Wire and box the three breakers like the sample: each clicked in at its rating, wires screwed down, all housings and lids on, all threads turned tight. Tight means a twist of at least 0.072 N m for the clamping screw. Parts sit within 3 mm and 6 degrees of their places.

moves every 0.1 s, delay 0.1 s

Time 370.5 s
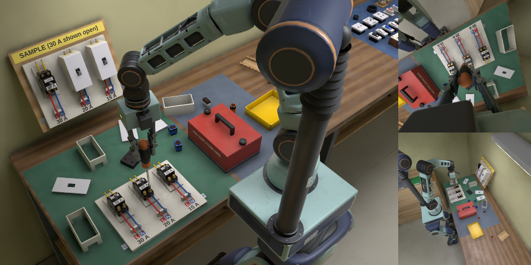C545 R464721455500600500411500455032e539606450

hold
R500500500
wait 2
R500502500
R500504500
R500505500500502500500
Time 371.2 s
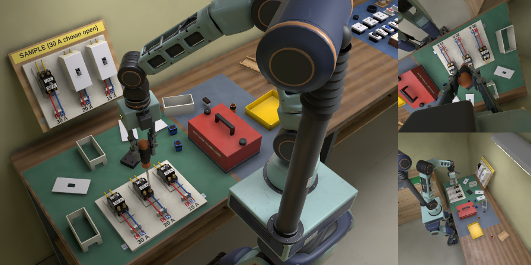C545 R464722455500600500411500455032e539606450

R501505500500508500500
R501503500500524500500
R502503500500540500500
R502503500500551500500
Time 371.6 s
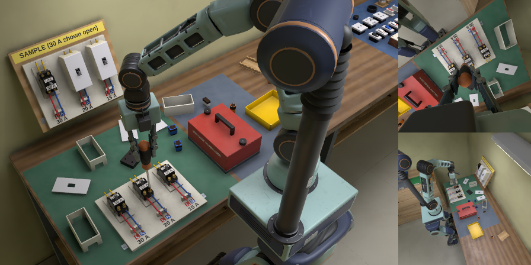C545 R465722456500600500403500478032e539606449

R503503499500557500500
R502503498501559500500
R502503497501559500500
R502503498500560500500
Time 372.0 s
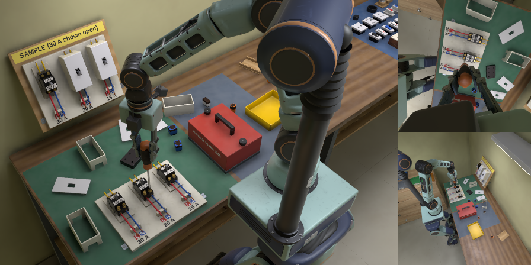C545 R466722455500600500418500557032e539606447

R501503498500560500500
R500503497500560500500
R500503497500559500500
R499503497500559500500
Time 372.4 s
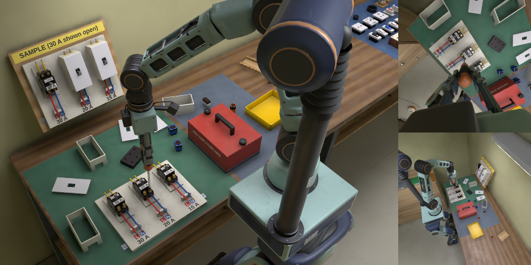C545 R466722454500600500492500600032e539605445

R499503498500560500500
R498503498500560500500
R498503498500560501500
R498503499500560500500
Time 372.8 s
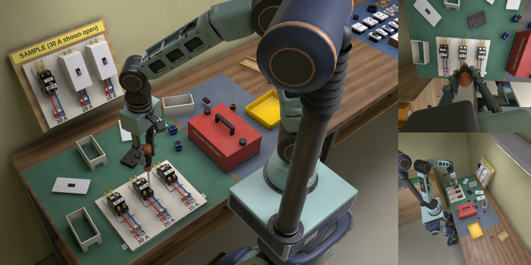C545 R465723453500600500572500570032e539606444

R497504499500560500500
R497504500500559500500
R498504500500560501500
R498504501500559501500
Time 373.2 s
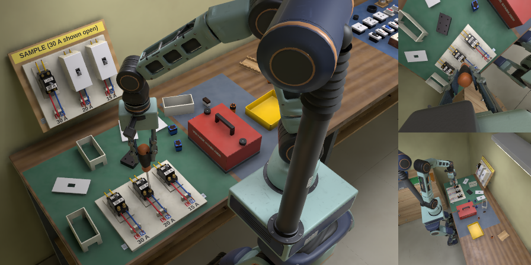C545 R464723453501600500600499499032e537606443

R498504501500559500500
R498504502501559500500
R499504501501555500500
R500504501500535501500
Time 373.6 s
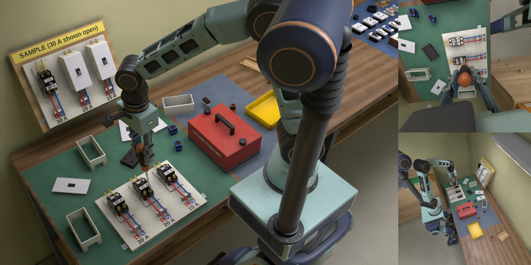C545 R463723454500600500555500417032e536606440

hold
R500504500500502500500
hold
hold
